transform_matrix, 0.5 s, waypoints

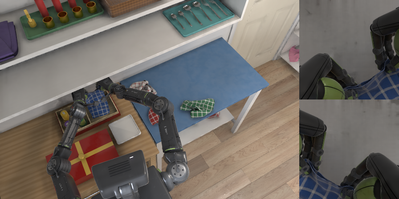R 765 -97 974, 47 30 -83, 83 18 53, 0, tips 16 37 125, 22 50 126, 4 49 126, -12 47 121, -28 90 109. L 759 -11 973, 49 -27 -83, -84 11 -53, 0, tips 15 -36 125, 22 -49 125, 4 -47 125, -13 -47 122, -27 -49 110. Base. Camera -196 -9 2206, 49 -22 -84, -46 -89 -4
right matrix: -0.308 0.828 0.468 0.765 0.936 0.177 0.303 -0.097 0.169 0.532 -0.830 0.974; gripper: 0.000; thumb: 0.016 0.037 0.125; index: 0.022 0.050 0.126; middle: 0.004 0.049 0.126; ring: -0.012 0.047 0.121; little: -0.028 0.090 0.109
left matrix: -0.230 -0.840 0.492 0.759 -0.958 0.107 -0.265 -0.011 0.170 -0.533 -0.829 0.973; gripper: 0.000; thumb: 0.015 -0.036 0.125; index: 0.022 -0.049 0.125; middle: 0.004 -0.047 0.125; ring: -0.013 -0.047 0.122; little: -0.027 -0.049 0.110
base: 0.000 0.000 0.000

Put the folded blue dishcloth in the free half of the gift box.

right matrix: -0.301 0.831 0.467 0.772 0.938 0.170 0.301 -0.096 0.171 0.529 -0.831 0.968; thumb: 0.016 0.054 0.119; index: 0.020 0.040 0.122; middle: 0.005 0.043 0.123; ring: -0.013 0.047 0.121
left matrix: -0.222 -0.841 0.494 0.766 -0.960 0.100 -0.262 -0.010 0.171 -0.532 -0.829 0.967; thumb: 0.017 -0.056 0.119; index: 0.020 -0.040 0.122; middle: 0.004 -0.043 0.123
